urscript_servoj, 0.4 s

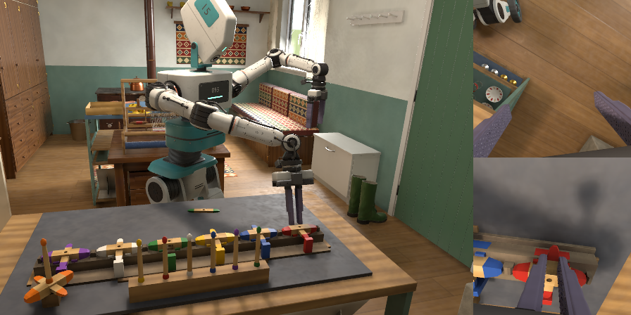R joints 86 16 -106 48 77 -69 78, 682 -232 72, 28 -23 -93, 64 77 0, 17. L joints -30 122 28 95 117 -82 19, 440 419 259, 0 0 -100, 0 100 0, 128. Torso joints 368. Base. Camera 1126 -1214 630, -55 78 -31, 81 58 3
servoj([1.5058, 0.2808, -1.8457, 0.8444, 1.3468, -1.2099, 1.3665]) # right
rq_move(221) # right
servoj([-0.5285, 2.1294, 0.4848, 1.6613, 2.0386, -1.4239, 0.3332]) # left
rq_move(0) # left
set_torso([0.368])
set_base([0.000, 0.000, 0.0000])

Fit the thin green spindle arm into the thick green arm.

servoj([1.5075, 0.2817, -1.8447, 0.8456, 1.3472, -1.2116, 1.3660]) # right
rq_move(175) # right
set_base([0.000, 0.000, 0.0001])
